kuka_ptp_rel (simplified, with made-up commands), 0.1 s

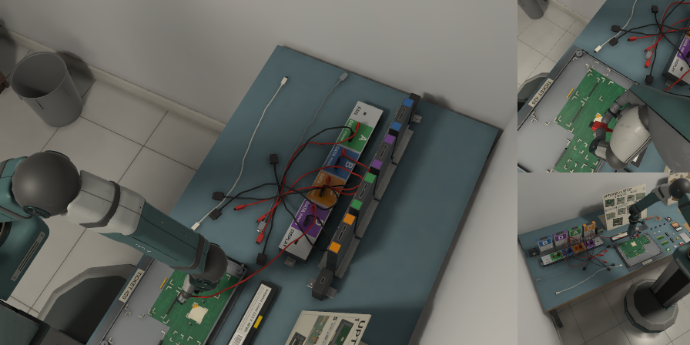R joints 75 49 102 42 -63, 140 -400 135, -63 29 -72, 75 -4 -66, 3, tips 19 33 106, 19 58 107, 6 45 62. Torso joints 768. Base. Camera -55 -778 1431, 37 25 -89, 43 -90 -7

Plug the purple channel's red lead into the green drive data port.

PTP_REL {A1 0.31, A2 -0.16, A3 0.21, A4 -0.10, A5 -0.34}
GRIP(0.0)
SET_base({forward 0.5, left 0.0, turn_left 0.03})
